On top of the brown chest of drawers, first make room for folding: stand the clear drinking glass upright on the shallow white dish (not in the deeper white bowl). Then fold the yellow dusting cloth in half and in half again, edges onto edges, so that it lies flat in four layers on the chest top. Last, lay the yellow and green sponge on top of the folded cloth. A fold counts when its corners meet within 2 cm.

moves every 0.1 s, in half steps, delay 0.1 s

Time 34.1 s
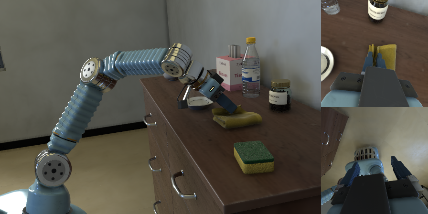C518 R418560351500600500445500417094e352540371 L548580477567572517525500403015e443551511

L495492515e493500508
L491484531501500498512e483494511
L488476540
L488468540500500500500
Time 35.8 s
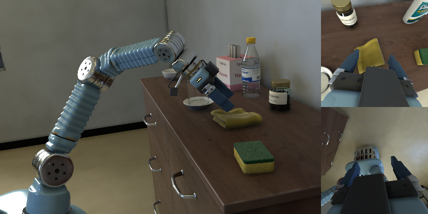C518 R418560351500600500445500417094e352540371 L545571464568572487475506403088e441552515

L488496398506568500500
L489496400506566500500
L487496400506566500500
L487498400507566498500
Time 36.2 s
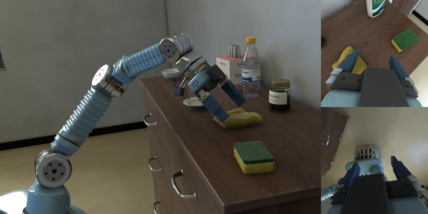C518 R419560351500600500445500417094e352540371 L543571446558573465439510421094e453560513

L488498404507566498500
L486498408507562498500
L487498417506556500500
L489498447504536499500
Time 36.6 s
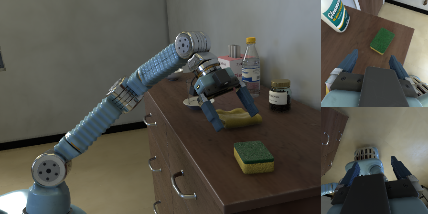C518 R419560351500600500445500417094e352540371 L541571424535576445409513461094e466568498

hold
hold
hold
hold
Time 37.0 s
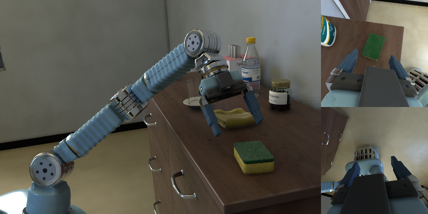C518 R418560351500600500445500417094e352540371 L540571418525577441404514477094e468570488

L513518481
L526538463
L527550454
L513544462e518528485
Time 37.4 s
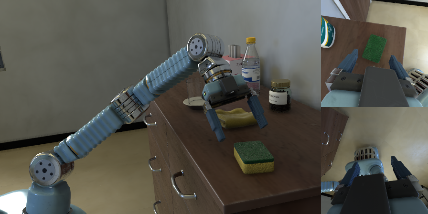C518 R418560351500600500444500417094e352540371 L542574416526577441404514477094e470572484

L504536470e515524499
L501526479
L500512489
L499504497
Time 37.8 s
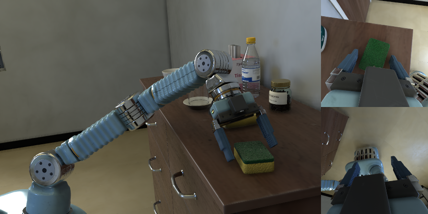C518 R419560351500600500445500417094e352540371 L545584408526577441404514477094e473576483

L498498499
L498496499500500500462
hold
hold
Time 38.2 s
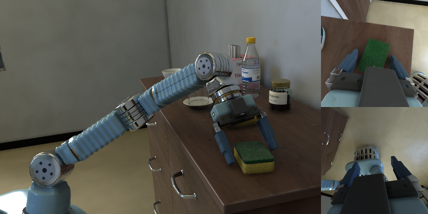C518 R418560351500600500445500417094e352540371 L545584407526577441404514476094e473577483

L497498501
hold
hold
hold
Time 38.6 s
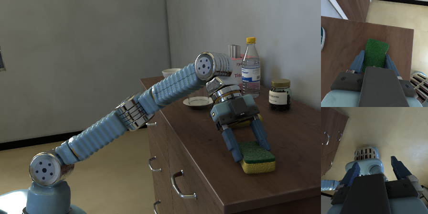C518 R418560351500600500445500417094e352540371 L545584407526577441404514477058e473577483

hold
L485476507500494500500
L472454518500488500500
L465434538500484500500
L469438557500482500500
L487456583500478500500
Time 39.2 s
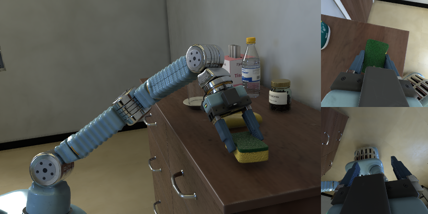C518 R418560351500600500445500417094e352540371 L542579409529577443405514472057e470572488

L505480598500474500500e478484575
L520496611500474500500
L523500614500476500500
L522498616500476500500
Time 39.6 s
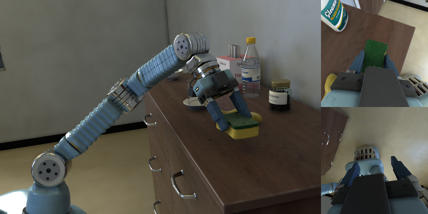C518 R418560351500600500445500417094e352540371 L541572429539577449412514455057e464567502

L520498616500476500500
L521498618500476500500e473496552
L521500614502476501500e478500545
L519500602502478501500
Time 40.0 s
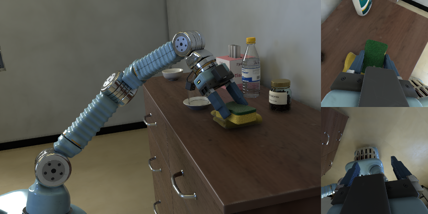C518 R418560351500600500445500417094e352540371 L546573452547576456421514441057e458565515

L513498583500482500500
L507496551500490500500
hold
L499496502
